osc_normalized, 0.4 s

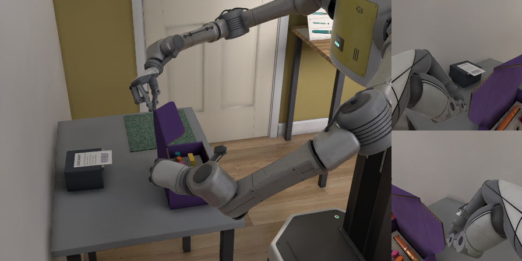R 722 -130 174, -11 68 -73, 89 40 23, 0, tips 17 40 134, 20 53 135, 7 47 74, -11 45 66. L 726 246 172, -12 -68 -72, -88 41 -24, 0, tips 18 -44 134, 18 -57 135, 7 -47 73, -11 -45 65. Base. Camera 870 1214 898, -18 -84 -52, -98 22 0

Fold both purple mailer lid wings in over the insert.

[-0.013, 0.092, -0.007, 0.022, 0.002, -0.091, 1.00, 0.000, 0.000, 0.000, 0.000, 0.000, 0.000, 0.000, 0.000, 0.000, 0.000, 0.000, 0.000, -0.034, -0.094, 0.000, -0.020, 0.007, 0.084, 1.00, 0.000, 0.000, 0.000, 0.000, 0.000, 0.000, 0.000, 0.000, 0.000, 0.000, 0.000, 0.000, 0.000, 0.000, 0.000]
